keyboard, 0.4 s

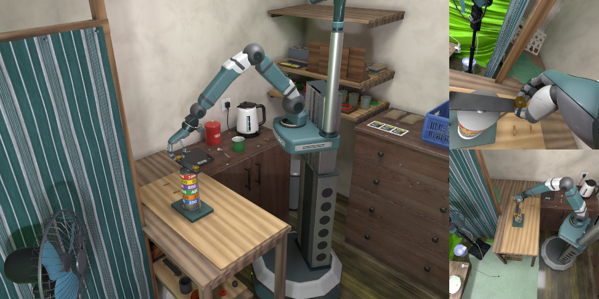R -257 839 1550, 2 99 -11, -98 0 -18, 19, tips 12 29 124, 24 64 125, 6 63 125. Base. Camera 1116, -2 46 89, 100 5 0

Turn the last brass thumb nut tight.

> f1 w1 k7 e9 x15 thumb 1 0 0
